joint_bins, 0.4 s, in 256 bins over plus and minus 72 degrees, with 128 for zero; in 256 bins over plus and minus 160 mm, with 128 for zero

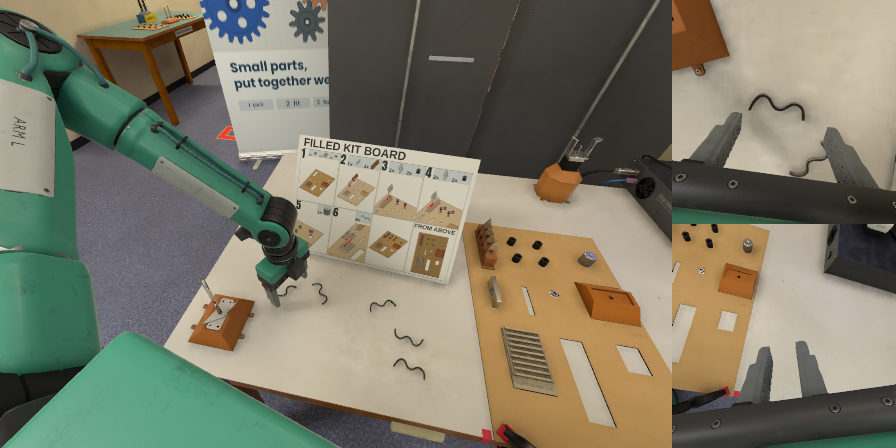R joints 123 101 -101 117 -93 73 -19, 494 -548 1094, 63 7 -77, 48 -81 33, 24. L joints -59 132 27 127 82 -47 -29, 430 290 816, 2 -1 -100, 98 -19 2, 83. Torso joints 591. Base. Camera 128 33 1386, 65 30 -70, 42 -91 0

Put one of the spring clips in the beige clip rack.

128 128 128 128 128 128 128 57 125 128 126 128 123 130 126 192 128 128 128 128
